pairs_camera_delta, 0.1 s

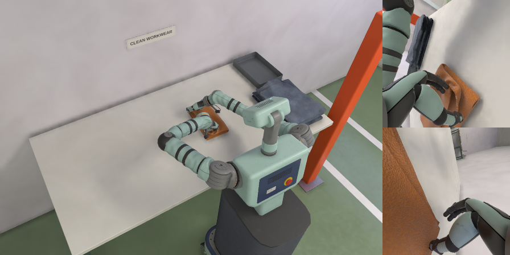R 13 -107 2118, -33 23 91, -91 19 -38, 52, tips 13 7 104, 18 72 105, 3 71 105. L 106 19 2000, -28 39 88, -88 26 -40, 52, tips 12 -7 104, 18 -72 105, 4 -72 105. Base. Camera 1554, 3 -66 -75

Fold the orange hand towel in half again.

R: position x=+3 y=-4 z=-2 grip=+1 thumb thumb_x=+0 thumb_y=+0 thumb_z=+0 index index_x=+0 index_y=+0 index_z=+0 middle middle_x=+0 middle_y=+0 middle_z=+0 | L: position x=-1 y=+0 z=-6 grip=+1 thumb thumb_x=+0 thumb_y=+0 thumb_z=+0 index index_x=+0 index_y=+0 index_z=+0 middle middle_x=+0 middle_y=+0 middle_z=+0 | base forward=+0 left=+0 turn_left=+0.0
